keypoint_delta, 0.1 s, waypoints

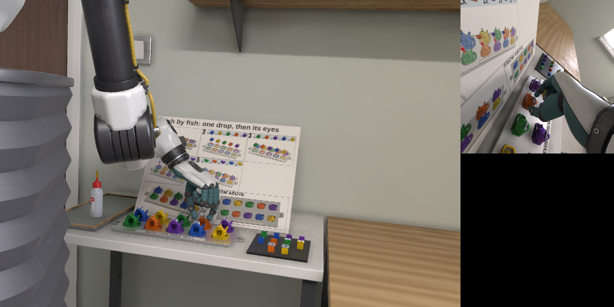R -50 292 1013, 5 100 -2, 97 -5 -22, 12, tips 15 28 125, 15 66 126, 6 44 74, -10 40 66, -22 39 59. Base. Camera 336, 1 13 99, 100 -6 0

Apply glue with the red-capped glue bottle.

R500497499504499502495500504t500500500i500500500m500500500r500500500l500500500 B500500500
